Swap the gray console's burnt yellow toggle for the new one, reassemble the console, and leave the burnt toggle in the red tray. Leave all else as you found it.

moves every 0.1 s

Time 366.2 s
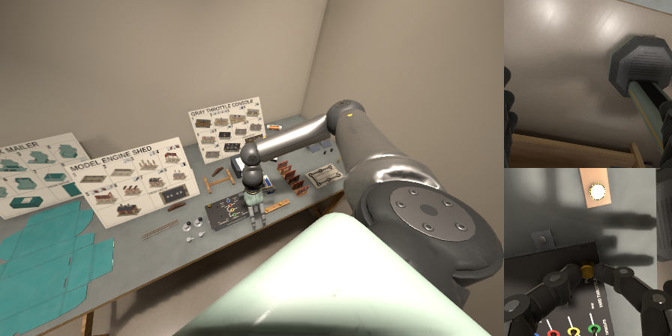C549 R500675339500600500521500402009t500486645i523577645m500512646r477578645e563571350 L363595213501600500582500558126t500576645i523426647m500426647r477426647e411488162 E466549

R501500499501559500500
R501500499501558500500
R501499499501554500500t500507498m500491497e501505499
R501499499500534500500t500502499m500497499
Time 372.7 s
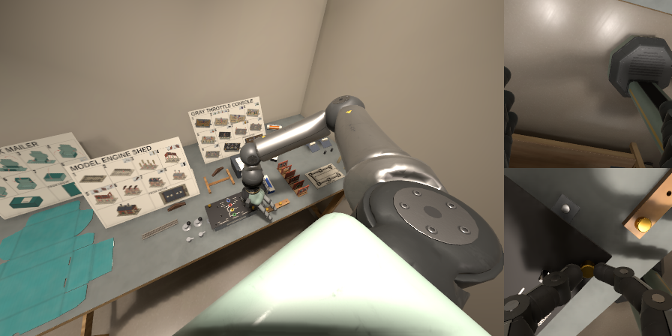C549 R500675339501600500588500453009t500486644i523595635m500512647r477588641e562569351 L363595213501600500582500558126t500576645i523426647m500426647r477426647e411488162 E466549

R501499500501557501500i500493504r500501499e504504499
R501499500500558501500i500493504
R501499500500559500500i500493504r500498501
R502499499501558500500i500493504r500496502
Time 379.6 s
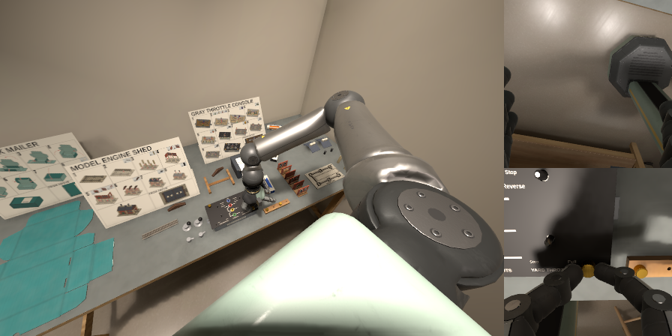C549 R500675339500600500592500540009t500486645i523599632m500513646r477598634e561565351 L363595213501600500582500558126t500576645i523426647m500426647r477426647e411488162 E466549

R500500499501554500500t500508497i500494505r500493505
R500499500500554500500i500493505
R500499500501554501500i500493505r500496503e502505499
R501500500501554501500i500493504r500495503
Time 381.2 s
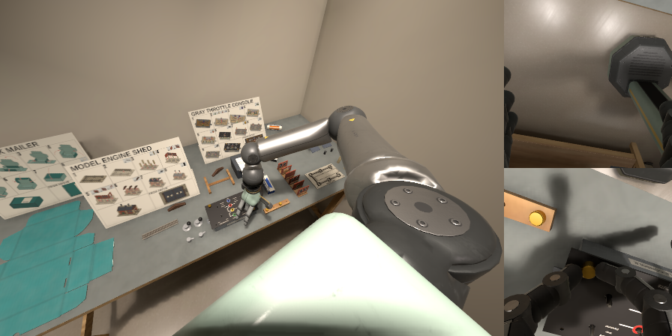C549 R500675339500600500443500418011t500485645i523578644m500514647r477583643e565574349 L363595213501600500582500558126t500576645i523426647m500426647r477426647e411488162 E466549

R500499499499443500500t500498500m500500499e495494502
R500499499499441500500t500497500m500502499
R500499500500442500500t500497500m500502500
R500500499500442500500e494494502
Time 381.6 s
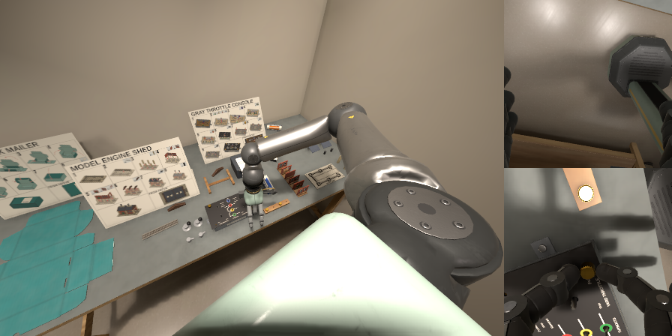C549 R500675339500600500526500404015t500483645i523579644m500515646r477583643e564572350 L363595213501600500582500558126t500576645i523426647m500426647r477426647e411488162 E466549

R500499499499442500500t500499500i500507497r500505497
R501499499499442499500i500515492r500512492
R501499499500442500500i500514492r500513491e494491502
R500499499500441500500i500513491r500513491
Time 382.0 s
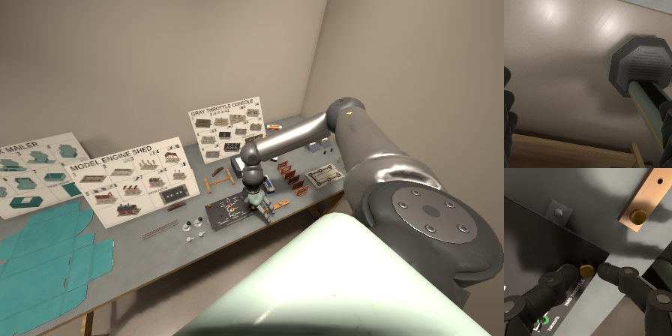C549 R500675339500600500592500460017t500482645i523590639m500516647r477592637e562568351 L363595213501600500582500558126t500576645i523426647m500426647r477426647e411488162 E466549

R501499500500443500500i500511492r500510493
R501500499499442500500
R501499499499441499500i500506496r500503497
R501499499500441499500t500502500i500503498m500498500
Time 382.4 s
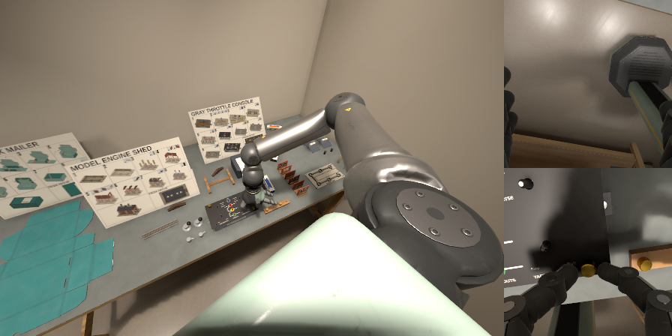C549 R500675339500600500594500535017t500482645i523601631m500516647r477600631e561566351 L363595213501600500582500558126t500576645i523426647m500426647r477426647e411488162 E466549

R502499500500442500500t500505500m500495500e495492501
R502499500499446500500
R501499500499466500500t500505500m500495500
R501500499500492500500t500501499m500498499
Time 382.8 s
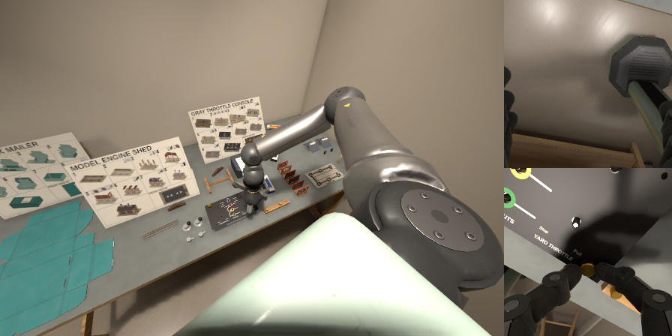C549 R500675339500600500536500593011t500485645i523602629m500514647r477599632e560563352 L363595213501600500582500558126t500576645i523426647m500426647r477426647e411488162 E466549

R500500499501523500500t500503498i500498501m500492496r500502498
R500500499500547500500t500506497i500495504m500488494r500499501
R500500499500557501500t500508497i500494505m500486494r500495504e502506499
R500499499501558501500i500494505m500487495r500494505
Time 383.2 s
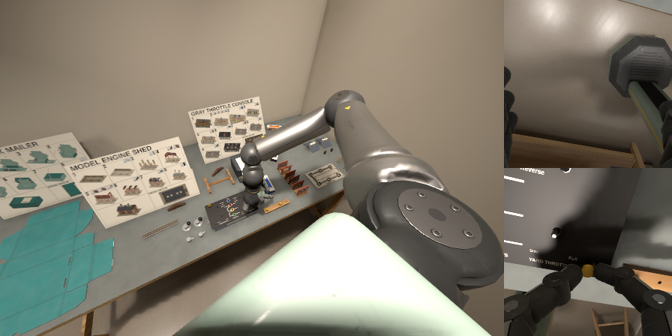C549 R500675339500600500574500567009t500486644i523599632m500512646r477598634e561565351 L363595213501600500582500558126t500576645i523426647m500426647r477426647e411488162 E466549

R500499499501558501500i500494505r500494505
R500500500501559500500i500493505r500495504
R501500500501558500500i500493504r500496503e501507499
R501500500501558501500i500493504
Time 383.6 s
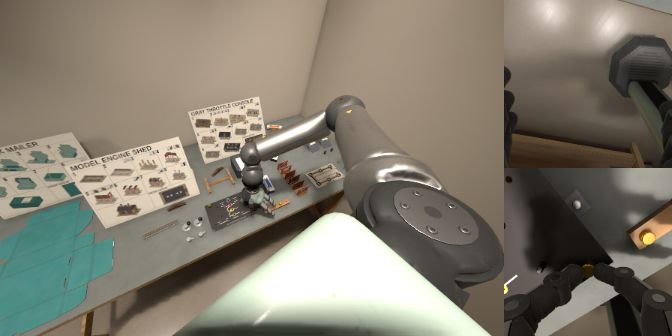C549 R500675339500600500597500475008t500486644i523591638m500512646r477591639e562568351 L363595213501600500582500558126t500576645i523426647m500426647r477426647e411488162 E466549

R501500500501558501500i500493504
R501500500500557500500i500493504r500499501e500505499
R501500500500558500500i500493504
R501500500501559500500i500493503
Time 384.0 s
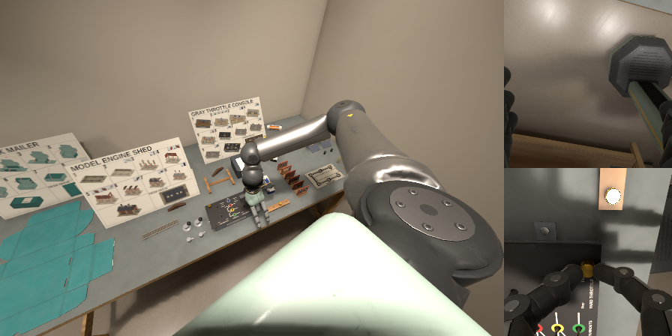C549 R500676339500600500541500409008t500486644i523583643m500512646r477589640e564571350 L363595213501600500582500558126t500576645i523426647m500426647r477426647e411488162 E466549

R502500500501558500500e502505499
R502500500501558501500
R502500499501558501500
R502500499500555500500
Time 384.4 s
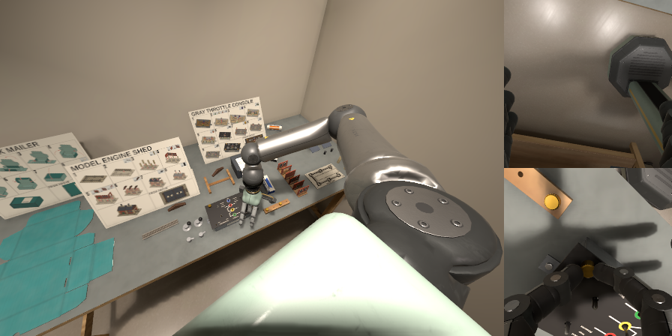C549 R500675339500600500465500406008t500486644i523578645m500512646r477589640e566574349 L363595213501600500582500558126t500576645i523426647m500426647r477426647e411488162 E466549

R502500499500533500500e499502500
R502500499500511500500
hold
hold
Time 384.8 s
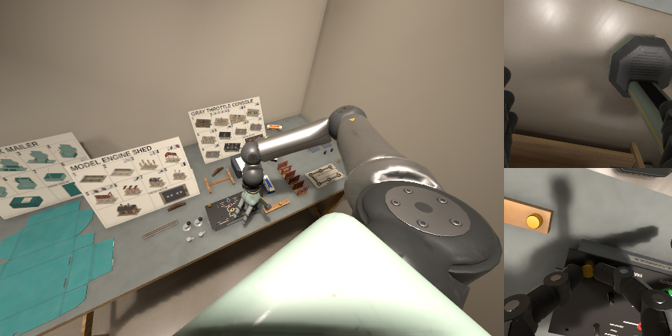C549 R500675339500600500431500428008t500487644i523578645m500512646r477589640e566574349 L363595213501600500582500558126t500576645i523426647m500426647r477426647e411488162 E466549

Rt500505498m500490496
R502500499500496500500t500502500m500497499
R502500499500475500500t500499500m500501500
R502500499499452500500
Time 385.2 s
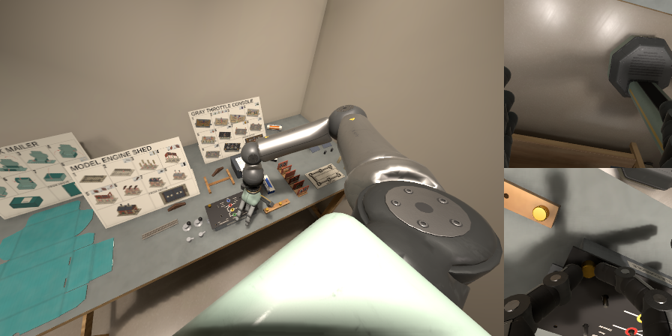C549 R500675339500600500451500413011t500486645i523578645m500514647r477589640e566574349 L363595213501600500582500558126t500576645i523426647m500426647r477426647e411488162 E466549

R501500499499443499500t500499500
R500500500500442500500t500499500m500500499e494491503
R499499500500442500500t500498500i500502499m500502500r500501499
R499499500499442500500t500498500
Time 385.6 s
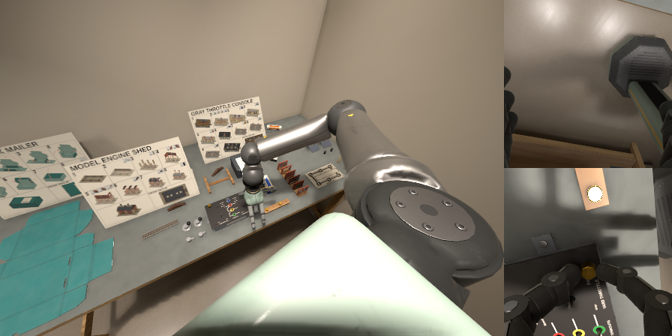C549 R500675339500600500526500404013t500484645i523578645m500515646r477589640e564571350 L363595213501600500582500558126t500576645i523426647m500426647r477426647e411488162 E466549

R500499499499442500500
R501499499500442500500i500507497r500504497
R501499499500441500500i500509495r500506496
R501499499499441499500t500499500i500512493r500509494e493493502
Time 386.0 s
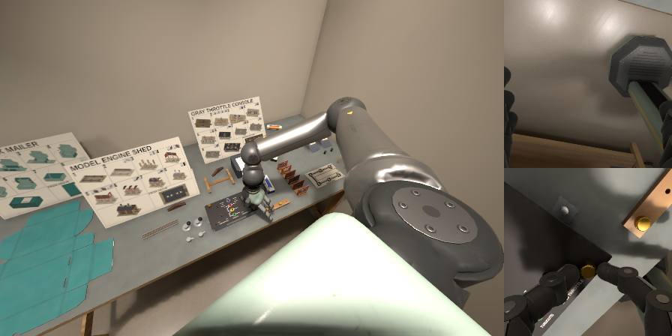C549 R500675339500600500595500470015t500483645i523586641m500516647r477594637e563569350 L363595213501600500582500558126t500576645i523426647m500426647r477426647e411488162 E466549

R501500499499442499500i500513492r500508493
R500500499500442500500i500510493m500501500r500506495
R501499499500443500500i500509494e495490502
R501499499499442500500t500501500i500508494m500498500r500506495
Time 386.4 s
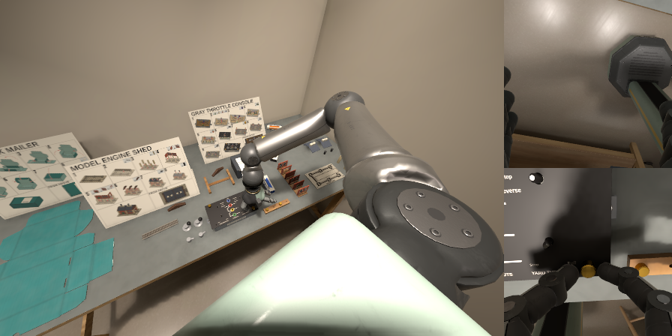C549 R500675339500600500584499554017t500482645i523599632m500516647r477600632e561565351 L363595213501600500582500558126t500576645i523426647m500426647r477426647e411488162 E466549

R501499499499442500500t500505500m500495500
R502499499499445499500r500502498
R501499500500466500500m500495500
R501500500500491500500t500499500m500498499
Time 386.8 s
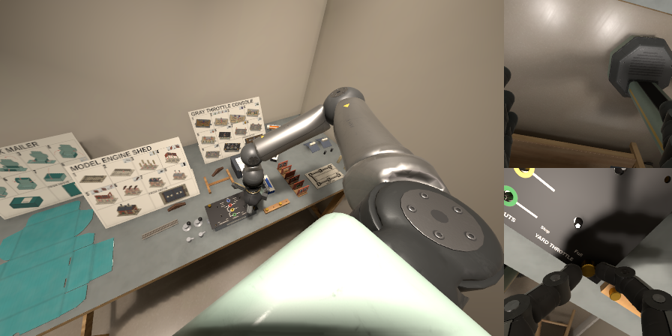C549 R500675339500600500535500594011t500486645i523602630m500514647r477601631e560563352 L363595213501600500582500558126t500576645i523426647m500426647r477426647e411488162 E466549

R501500499500523500500t500503499i500499500m500493497
R500500499501548501500t500506497i500497503m500489495r500499501
R500500499501557501500t500509496i500494505m500486494r500495504e501506499
R500499499500559501500t500508497i500493506r500493506
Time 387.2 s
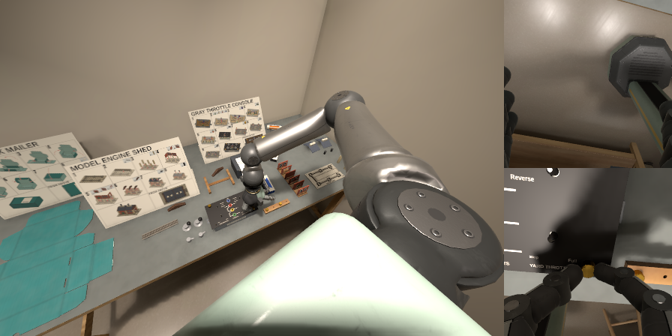C549 R500675339500600500587500549009t500486644i523597634m500513646r477597634e561565351 L363595213501600500582500558126t500576645i523426647m500426647r477426647e411488162 E466549

R500499500500558500500i500493506r500492506
R500499500501557500500i500494505r500494505
R500499500501559500500i500495503r500494504e503507499
R501499500501559501500i500497502
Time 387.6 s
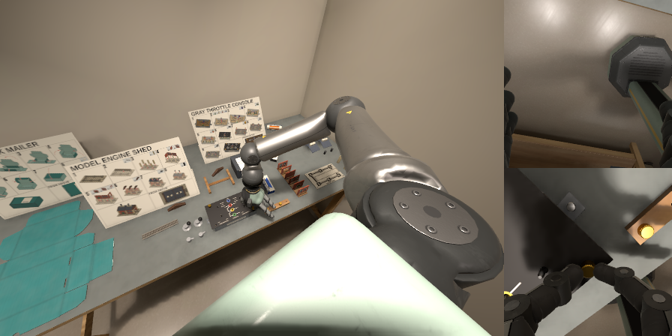C549 R500675339500600500593500463008t500487644i523590639m500512646r477589640e562568351 L363595213501600500582500558126t500576645i523426647m500426647r477426647e411488162 E466549

R501500500501557501500i500498501r500498501e503504499
R501500500501558500500i500495503
R501499500501558500500
R501500500501559500500
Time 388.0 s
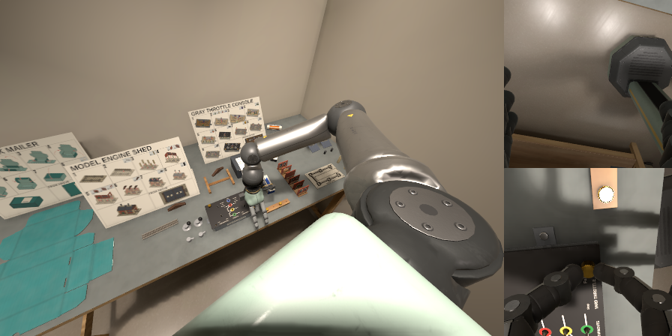C549 R500675339500600500542500409008t500487644i523586641m500512646r477584643e564571350 L363595213501600500582500558126t500576645i523426647m500426647r477426647e411488162 E466549

R501500500500558501500e502506498
R502499500500558501500i500498501
R502500499501558500500
R502500499501555500500t500505498m500490496r500504498e500505499
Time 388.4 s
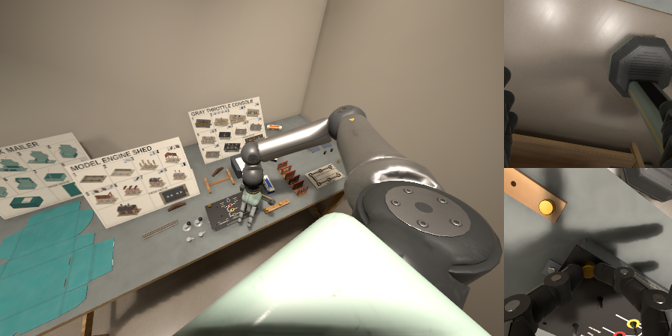C549 R500675339500600500455500410008t500487644i523584643m500512646r477584643e565574349 L363595213501600500582500558126t500576645i523426647m500426647r477426647e411488162 E466549

R502500499500534500500t500502499i500501500m500497499r500501499
R502500499500508500500t500499500m500501500r500499500
R501500499500477500500r500499501
R501500499499453500500t500499500r500497502
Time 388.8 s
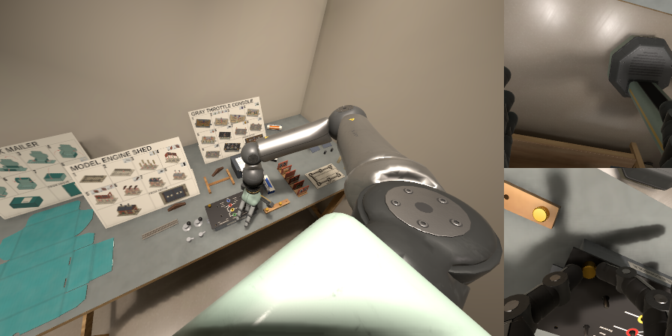C549 R500675339500600500443500418011t500486644i523585642m500515647r477584643e565574349 L363595213501600500582500558126t500576645i523426647m500426647r477426647e411488162 E466549

R500499500499443500500t500498500i500502499m500500499
R500499500500442500500t500497500i500504497m500502500r500503499e495493502
R500499500500442500500i500504497
R500499499499442500500i500504497
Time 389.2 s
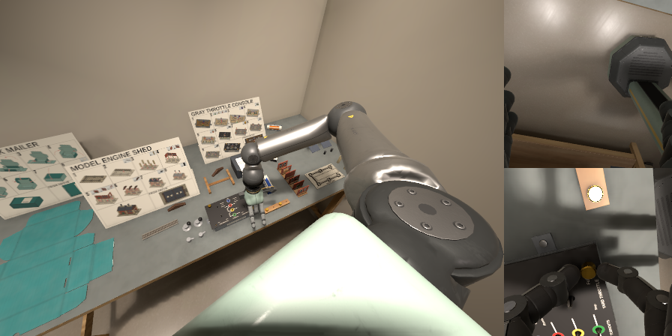C549 R500675339500600500537500407015t500483644i523585642m500516647r477586642e564572350 L363595213501600500582500558126t500576645i523426647m500426647r477426647e411488162 E466549

R500499499499443500500i500512491r500507495e494493502
R501500499500442499500i500511492r500509494
R501499499500442500500t500499500r500514490
R500499499499442500500i500514489
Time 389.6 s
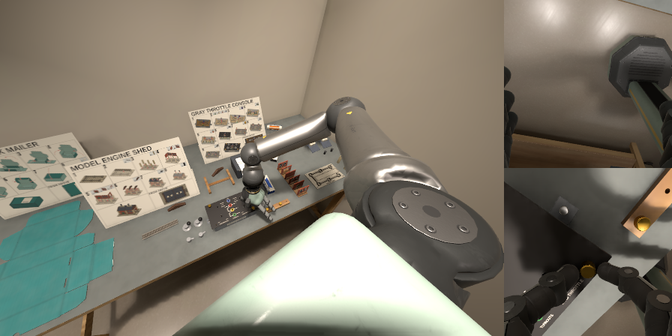C549 R500675339500600500595500470016t500482644i523591639m500516647r477594636e563569350 L363595213501600500582500558126t500576645i523426647m500426647r477426647e411488162 E466549

R501499499499442500500i500512490r500506495e494491502
R501499499500442500500i500510492r500504497
R501499499500442500500r500504497
R501500499499442499500t500501500m500498500r500506494
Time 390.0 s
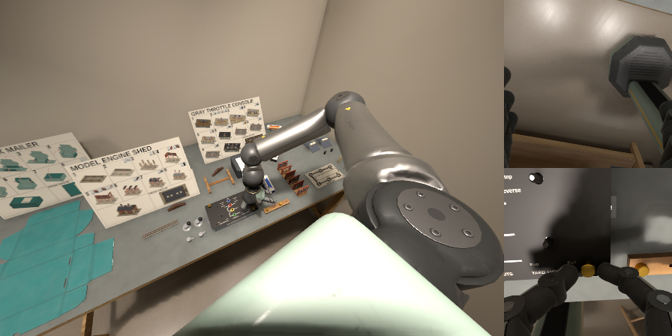C549 R500675339500600500583500555017t500482644i523603629m500516647r477598633e561565351 L363595213501600500582500558126t500576645i523426647m500426647r477426647e411488162 E466549

R501500500499442499500t500504500m500495500r500505495
R501499500500446500500
R502499499500466500500m500495500
R501499499500492500500m500499500
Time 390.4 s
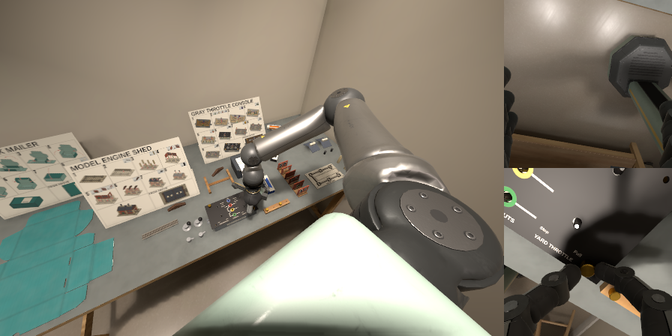C549 R500675339500600500536500593011t500485645i523603629m500513647r477602629e560563351 L363595213501600500582500558126t500576645i523426647m500426647r477426647e411488162 E466549

R500500499500523500500t500502499m500494497r500500501e499499501
R500500499500547501500t500505498i500497503m500489495r500497503
R500499499501557501500t500507497i500493506m500486494r500494505
R501499499501558500500i500492506r500494505
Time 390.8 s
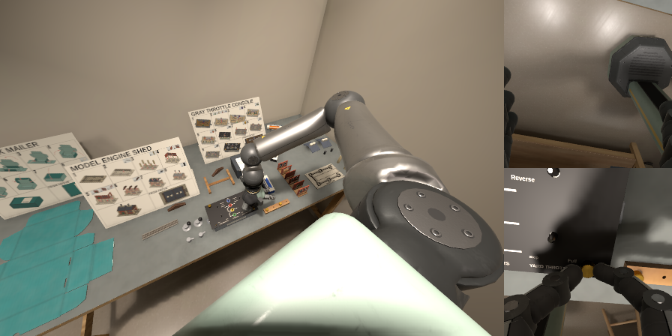C549 R500675339500600500581500559009t500486644i523600631m500512646r477600631e561565351 L363595213501600500582500558126t500576645i523426647m500426647r477426647e411488162 E466549

R500500499500559501500i500493506r500494505
R500500500501559501500i500494505m500487495r500494505e502506499
R500499500501558500500t500506498i500493504r500493505
R500499500501558500500r500493505
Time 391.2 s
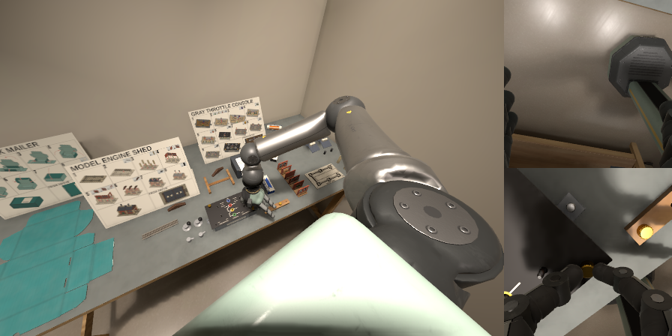C549 R500675339501600500593499463008t500486644i523590640m500512646r477592638e562568351 L363595213501600500582500558126t500576645i523426647m500426647r477426647e411488162 E466549

R500500500501558501500i500497502r500493504
R500500500501558501500r500493504e502505499
R501500500501559501500
R501500500501559500500r500494503
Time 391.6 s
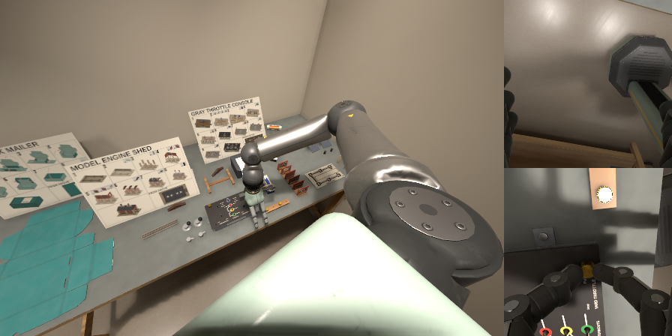C549 R500675339500600500541500409008t500487644i523586642m500512646r477585642e564571350 L363595213501600500582500558126t500576645i523426647m500426647r477426647e411488162 E466549

R501500501500557500500
R501500501500557501500r500495502e502503499
R502500500501558501500r500496502
R502500500501555500500
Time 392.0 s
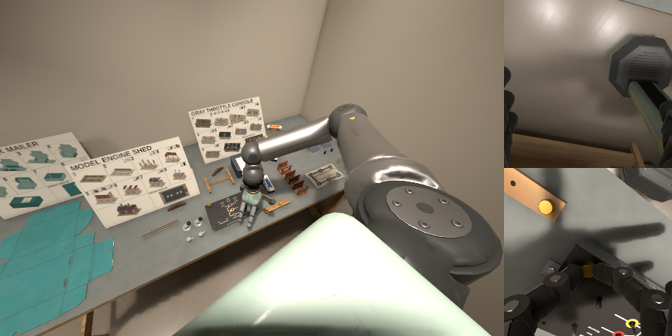C549 R500675339500600500447500415007t500487644i523587642m500512647r477579644e565573349 L363595213501600500582500558126t500576645i523426647m500426647r477426647e411488162 E466549

R502500500500534500500
R502500500500512500500
hold
hold
Rt500504499i500502499m500490496
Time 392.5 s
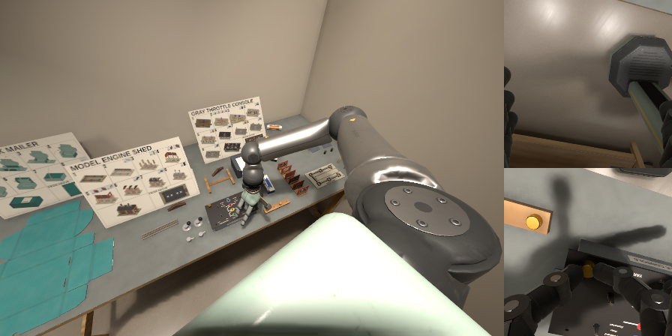C549 R500675339500600500430500428007t500487644i523587642m500512647r477578645e566574349 L363595213501600500582500558126t500576645i523426647m500426647r477426647e411488162 E466549

R502500500500496500500t500501500i500501500m500497499
R502500500500475500500t500499500m500501500
R501500500500452499500
R501501500500443499500t500499500e494492503
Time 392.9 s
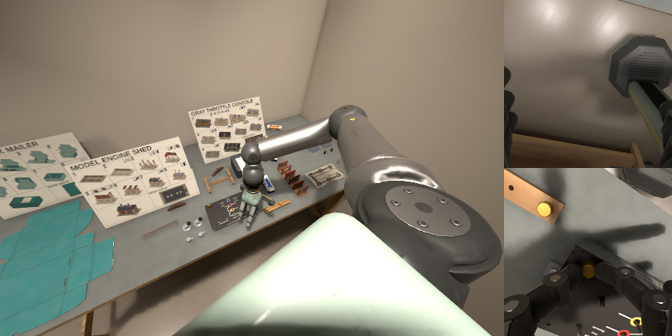C549 R500675339500600500451500413010t500486644i523587642m500514647r477578645e565574349 L363595213501600500582500558126t500576645i523426647m500426647r477426647e411488162 E466549

R500500500499442500500t500498500m500500499
R500499500499441500500t500497500m500502500r500502499
R501499499500442500500i500502499
R500499499500442500500t500499500m500501500
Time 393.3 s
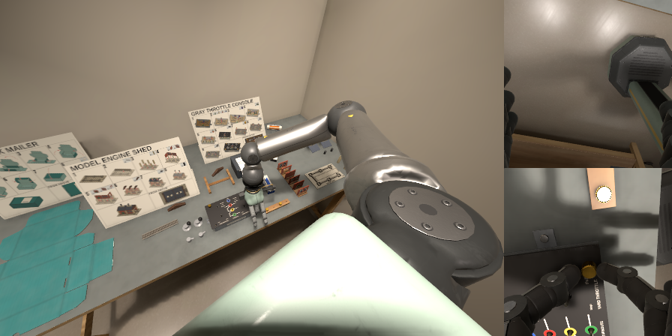C549 R500675339500600500547500412014t500484644i523586642m500516647r477579645e564571350 L363595213501600500582500558126t500576645i523426647m500426647r477426647e411488162 E466549

R501500499499442499500i500504498r500504498e494491503
R501499499499441499500i500508495r500513493
R500499499499442500500t500499501r500514492
R500499499499442500500i500510492r500513491
